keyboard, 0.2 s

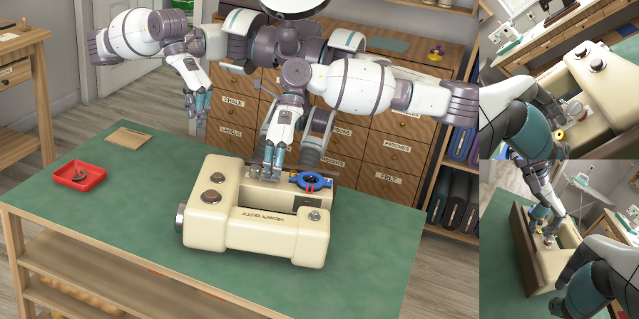R -67 670 1331, -1 100 0, 62 0 -79, 5, tips 22 40 153, 24 77 155, 9 54 93. L 153 754 1222, 0 100 -2, 15 2 99, 27, tips 21 -34 153, 34 -82 154, 9 -82 154. Base. Camera 874, 4 52 86, 100 -8 0

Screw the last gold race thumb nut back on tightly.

L> x5 thumb 0 -3 0 index 0 4 0 middle 0 4 0
